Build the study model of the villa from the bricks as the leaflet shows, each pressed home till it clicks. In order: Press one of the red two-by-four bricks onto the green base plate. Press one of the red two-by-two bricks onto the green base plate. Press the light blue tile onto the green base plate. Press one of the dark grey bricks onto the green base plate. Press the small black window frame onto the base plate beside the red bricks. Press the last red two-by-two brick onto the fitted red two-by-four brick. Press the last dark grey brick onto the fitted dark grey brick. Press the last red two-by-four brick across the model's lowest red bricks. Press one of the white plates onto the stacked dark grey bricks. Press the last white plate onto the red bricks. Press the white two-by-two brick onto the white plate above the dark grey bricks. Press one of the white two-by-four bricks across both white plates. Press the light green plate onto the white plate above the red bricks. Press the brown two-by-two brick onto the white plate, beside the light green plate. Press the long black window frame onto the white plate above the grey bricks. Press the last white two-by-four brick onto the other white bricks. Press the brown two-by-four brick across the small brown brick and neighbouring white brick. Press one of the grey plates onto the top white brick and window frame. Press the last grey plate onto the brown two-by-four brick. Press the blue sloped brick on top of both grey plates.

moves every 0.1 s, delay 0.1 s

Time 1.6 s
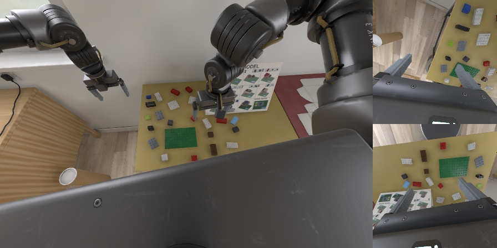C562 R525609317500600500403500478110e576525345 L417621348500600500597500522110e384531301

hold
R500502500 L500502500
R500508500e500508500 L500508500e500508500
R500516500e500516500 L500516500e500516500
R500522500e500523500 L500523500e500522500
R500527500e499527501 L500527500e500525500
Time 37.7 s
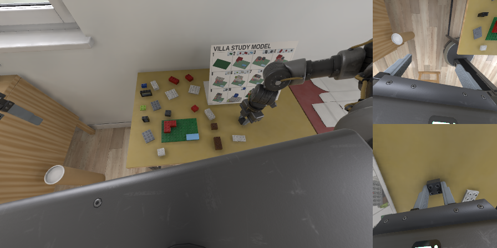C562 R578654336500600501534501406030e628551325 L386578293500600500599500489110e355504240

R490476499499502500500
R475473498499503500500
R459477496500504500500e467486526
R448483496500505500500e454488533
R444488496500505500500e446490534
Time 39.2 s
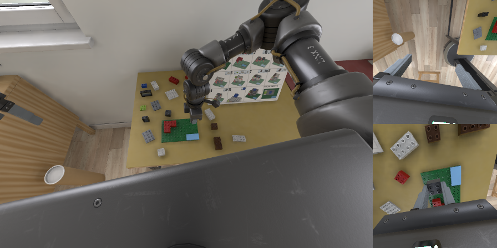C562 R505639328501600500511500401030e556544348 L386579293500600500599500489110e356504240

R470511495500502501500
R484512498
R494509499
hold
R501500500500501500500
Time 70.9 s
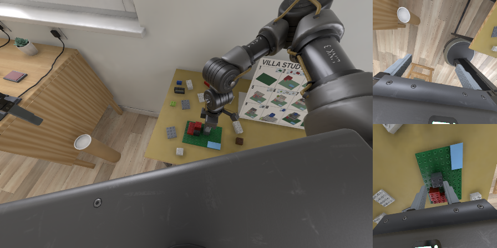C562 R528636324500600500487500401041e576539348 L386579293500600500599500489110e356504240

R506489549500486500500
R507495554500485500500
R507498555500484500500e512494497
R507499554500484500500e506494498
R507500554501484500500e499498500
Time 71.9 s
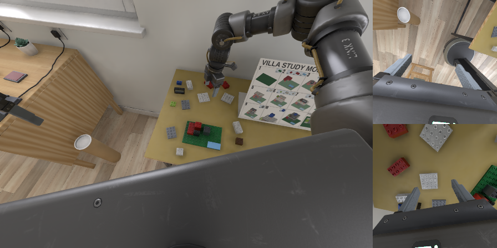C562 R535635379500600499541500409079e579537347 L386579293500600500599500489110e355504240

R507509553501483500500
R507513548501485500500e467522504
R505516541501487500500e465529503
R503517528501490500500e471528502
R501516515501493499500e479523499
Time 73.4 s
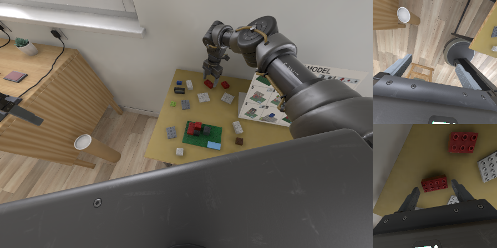C562 R537652403500600499565499424079e555558347 L386579293500600500599500489110e356504240

R501508500
hold
hold
hold
R500500500500500500468
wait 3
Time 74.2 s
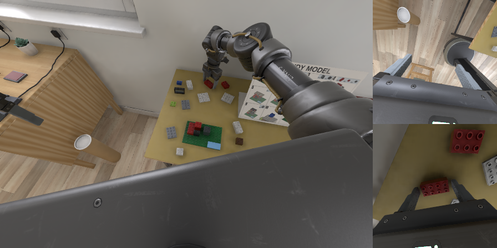C562 R537654403500600499565500424079e554560347 L386579293500600500599500489110e355504240

hold
hold
hold
hold
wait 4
R499488495501503500500
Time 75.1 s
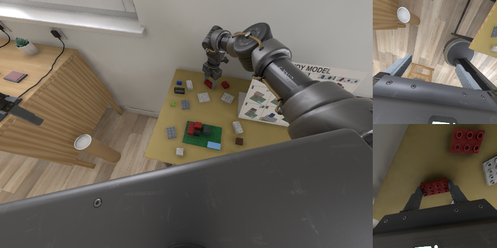C562 R537654403500600499565500424062e554560347 L386579293500600500599500489110e355504240

R497477488501507500500
R493472473501513500500
R489477457500517500500
R485480448500518501500e542483499
R484484445499518501500e531489498
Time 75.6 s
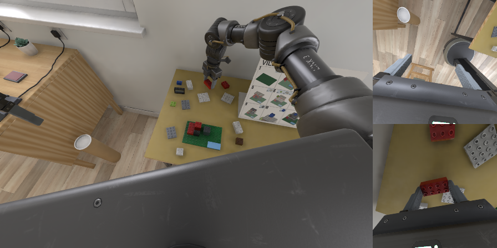C562 R534644391500600502548501412062e573549348 L386579293500600500599500489110e355504240

R482487445499518500500e518489498 Le500500499
R481489445499518500500e508489499 Le501501500
R479489446498518500500e498484500
R477489445498517500500e491485501
R476491446499516500500e486490502
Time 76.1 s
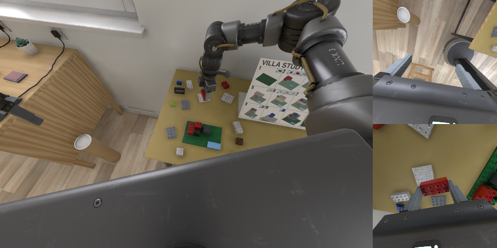C562 R524637363500600501518501402062e577542348 L386579293500600500599500489110e355504240

R475494446499516500500e480496502
R475497446499516500500e472491502
R476500447499515500500e466494501
R478502450499513500500e467501501
R482507455499511500500e468509500
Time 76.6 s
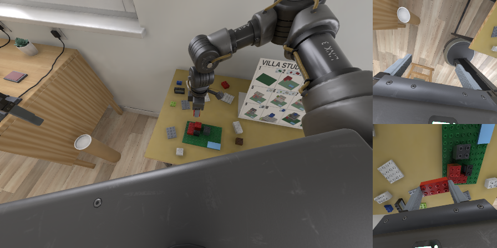C562 R512635335500600502491502400062e563540349 L386579293500600500599500489110e355504240

R487511468499509500500
R492513481499506500500
R497509492
hold
hold
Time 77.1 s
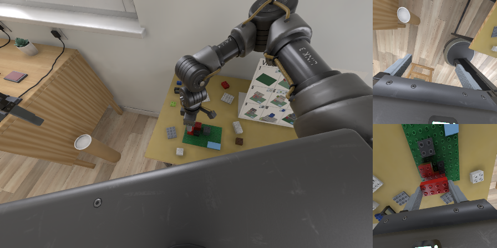C562 R507640323500600501480501402062e556545348 L386579293500600500599500489110e356504240

hold
hold
R500511500500501500500
R500520500
R501519500
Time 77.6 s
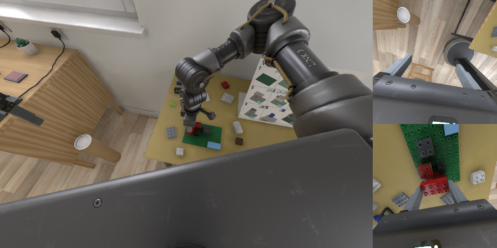C562 R507644323500600500479500402062e555548348 L386579293500600500599500489110e355504240

R501510500500500501500
R501504500
R502501499
R502501500
R501502500
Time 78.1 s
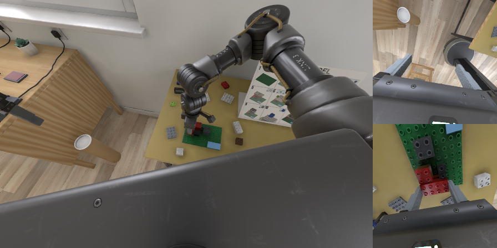C562 R508647323499600500479500402062e556551348 L386579293500600500599500489110e355504240

hold
hold
R501500500500499500500
R502500500
hold
R500500500
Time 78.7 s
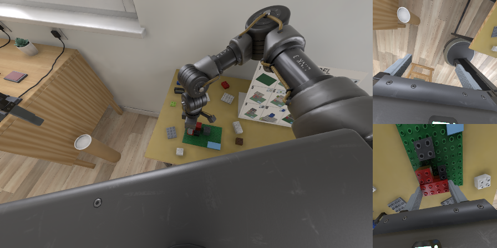C562 R508647323499600500480500402062e557551348 L386579293500600500599500489110e355504240

R499501500
R500502500
R500504500
R500506500
R500509500
R500512499
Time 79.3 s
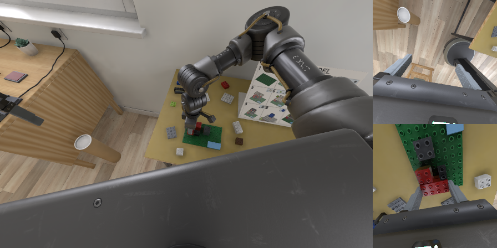C562 R508647323500600500480500402062e556552349 L386579293500600500599500489110e355504241

hold
hold
R501505500
R501501500499500500511
hold
R501500500
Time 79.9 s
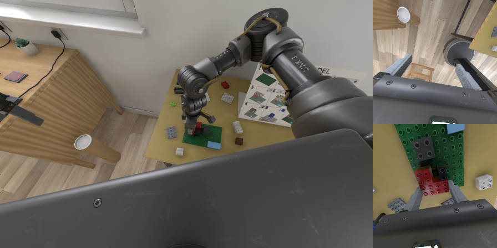C562 R508648323500600500480500402067e557552348 L386579293500600500599500489110e356504240

R501499499500500500500
R500499499
hold
hold
hold
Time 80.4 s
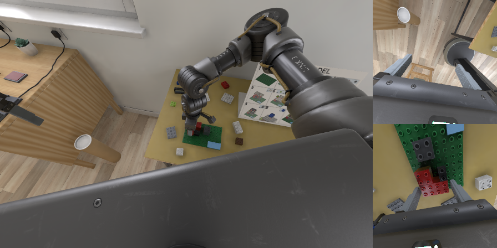C562 R508648323500600500480500402073e557552348 L386579293500600500599500489110e355504240

hold
hold
R500486500500499500500
R502471501500495500500
R508464508500484500500e511464500
R515465514500473500506e521464499
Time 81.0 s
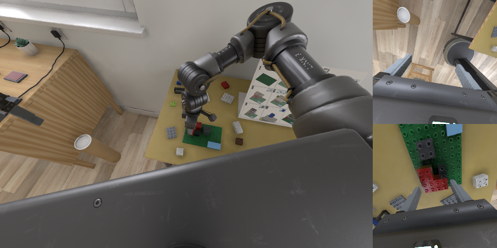C562 R509641323499600500485500401073e559544348 L386579293500600500599500489110e356504240

R522471521500467500500
R527477525500465499500
R529484527500465499500
R529488528500465500500
R529491527500465500500
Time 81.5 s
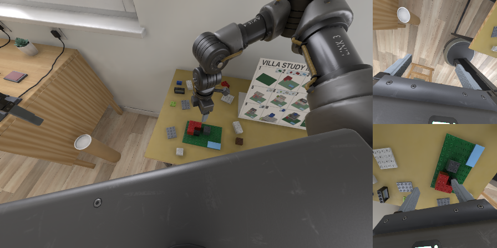C562 R521628335500600500543500410079e577533347 L386579293500600500599500489110e355504240

R529494527500465500500e531492493
R528497527500464500500e527493493
R528499527500465500500e524496493
R528501527500465500500e522498493
R527503526501465500500e518500494
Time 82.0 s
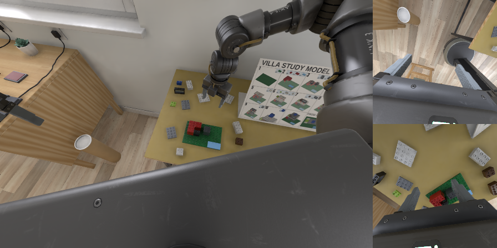C562 R536626350500600499588500452079e591530344 L386579293500600500599500489110e355504240

R526506525501465500500e515501495
R526508525501464500500e515501495
R525510523500465500500
R525511523500465500500
R523512522500465500500
